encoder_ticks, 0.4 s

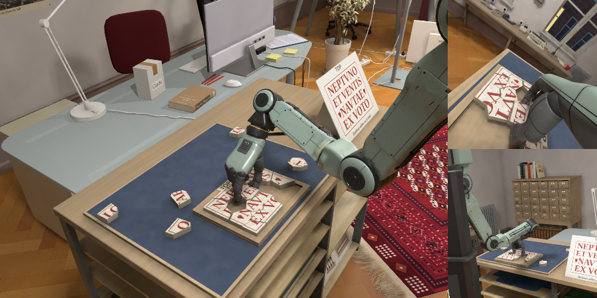R joints 37 16 87 38 -107 -90, 505 -177 47, -1 1 -100, 45 89 0, 33, tips 20 20 149, 19 91 150, 8 54 76, -13 52 68. Torso joints 751. Base. Camera 275 681 777, 27 -79 -55, -96 -29 -5
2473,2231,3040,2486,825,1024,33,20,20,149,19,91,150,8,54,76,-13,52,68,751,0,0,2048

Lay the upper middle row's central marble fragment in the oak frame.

2472,2231,3036,2485,830,1022,18,20,39,146,22,72,147,8,53,76,-13,52,68,751,0,0,2048
